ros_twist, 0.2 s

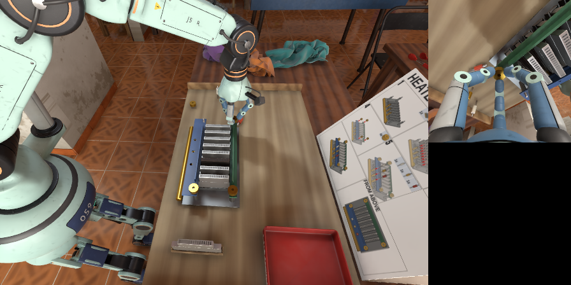R 507 245 95, 1 0 -100, -97 -26 0, 19, tips 0 -18 146, 15 8 146, -15 8 146. Base. Camera 488 -250 566, -6 63 -77, 100 5 -3

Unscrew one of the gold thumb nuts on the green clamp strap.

twist: {linear: {x: 0.004, y: -0.001, z: 0.020}, angular: {x: 0.00, y: 0.00, z: -0.12}}
gripper: {position: 0.018}
thumb: {thumb_x: 0.000, thumb_y: -0.031, thumb_z: 0.010}
index: {index_x: 0.026, index_y: 0.030, index_z: 0.011}
middle: {middle_x: -0.031, middle_y: 0.020, middle_z: 0.011}
cmd_vel: {linear: {x: 0.000, y: 0.000}, angular: {z: 0.00}}
